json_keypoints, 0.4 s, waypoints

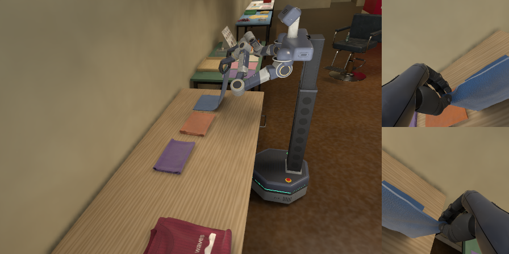R 478 -185 1156, 18 0 -98, 98 -1 18, 0, tips 14 41 123, 20 53 126, 4 52 125, -12 47 122, -28 49 109. L 479 79 1156, 18 0 -98, -98 0 -18, 0, tips 15 -43 122, 21 -58 125, 4 -57 125, -12 -53 122, -28 -55 109. Base. Camera 145 1799 1801, 30 -79 -54, -95 -30 -9
{"right": {"points": [457.2, -185.4, 1274.3, 468.4, -185.2, 1154.4, 488.1, -185.3, 1157.9], "thumb": [14.3, 40.8, 123.3], "index": [20.0, 52.8, 126.1], "middle": [4.1, 52.3, 124.9], "ring": [-12.2, 47.2, 121.8], "little": [-27.8, 49.3, 109.1]}, "left": {"points": [457.5, 79.6, 1274.3, 468.9, 79.0, 1154.5, 488.6, 79.0, 1158.0], "thumb": [15.2, -43.1, 122.3], "index": [20.9, -58.4, 125.3], "middle": [4.4, -57.2, 124.7], "ring": [-12.2, -53.1, 121.6], "little": [-27.6, -55.2, 108.7]}, "base": [0.0, 0.0, 0.000]}

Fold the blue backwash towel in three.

{"right": {"points": [421.3, -185.5, 1247.7, 425.3, -185.3, 1127.4, 445.2, -185.3, 1129.7], "thumb": [17.5, 57.8, 116.2], "index": [19.7, 40.1, 120.9], "middle": [4.8, 48.4, 122.7], "ring": [-12.2, 47.7, 121.7], "little": [-27.6, 49.8, 109.1]}, "left": {"points": [421.8, 79.8, 1248.7, 425.8, 79.4, 1128.3, 445.6, 79.5, 1130.6], "thumb": [17.2, -56.5, 116.6], "index": [20.3, -48.6, 121.9], "middle": [4.6, -53.1, 122.7]}, "base": [0.0, 0.1, 0.000]}
